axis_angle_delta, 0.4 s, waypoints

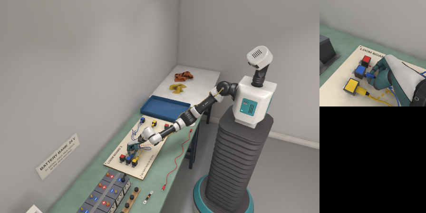R 544 -607 48, 41 10 -91, 23 -97 0, 3, tips 16 34 124, 16 59 125, 7 45 63, -10 43 56, -22 42 51. Base. Camera 1230 151 1200, -66 -48 -58, -58 81 -1

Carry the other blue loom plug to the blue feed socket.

position: 0.4 0.1 0.0; rotation: -0.42 0.00 -0.91 0.3; gripper: 0.0; thumb: 0.0 0.8 -0.2; index: 0.1 -0.9 -0.2; middle: 0.0 0.0 0.0; ring: 0.0 0.0 0.1; little: 0.0 0.0 0.0
base: 0.0 0.0 0.0
